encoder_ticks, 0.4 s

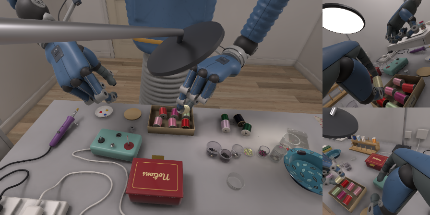R joints 107 47 39 104 -21 -6 -15, 635 -160 162, -23 57 -79, 95 29 -7, 26, tips 29 39 176, 30 111 178, 11 70 120, -19 64 107. L joints 106 12 8 115 -46 68 -8, 617 83 105, 35 -43 -83, -68 50 -54, 20, tips 27 -43 198, 29 -106 200, 11 -71 101, -19 -69 90. Torso joints 335. Camera 1111 25 501, -76 -5 -64, -7 100 1
3262,2585,2491,3235,1804,1981,1872,26,29,39,176,30,111,178,11,70,120,-19,64,107,3254,2180,2138,3357,1526,2824,1955,20,27,-43,198,29,-106,200,11,-71,101,-19,-69,90,335

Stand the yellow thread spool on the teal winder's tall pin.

2986,2624,2759,3118,1943,1847,1647,26,29,39,176,30,111,178,11,70,120,-19,65,106,3169,2157,2163,3245,1357,2920,1961,5,28,-53,196,30,-95,198,11,-71,102,-19,-69,90,335
